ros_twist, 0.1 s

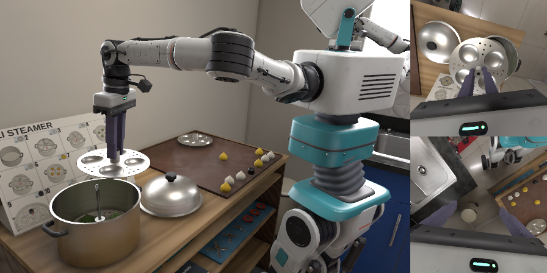R 300 -350 396, 0 0 -100, 34 94 0, 128. L 221 680 245, 3 6 -100, -69 72 2, 24. Base. Camera -519 868 558, 80 -51 -33, -52 -85 5

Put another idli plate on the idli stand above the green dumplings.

right_twist: {linear: {x: 0.000, y: 0.000, z: 0.000}, angular: {x: 0.00, y: 0.00, z: 0.00}}
right_gripper: {position: 0.128}
left_twist: {linear: {x: -0.094, y: 0.159, z: -0.031}, angular: {x: 0.02, y: -0.02, z: 0.15}}
left_gripper: {position: 0.000}
cmd_vel: {linear: {x: 0.000, y: 0.000}, angular: {z: 0.00}}
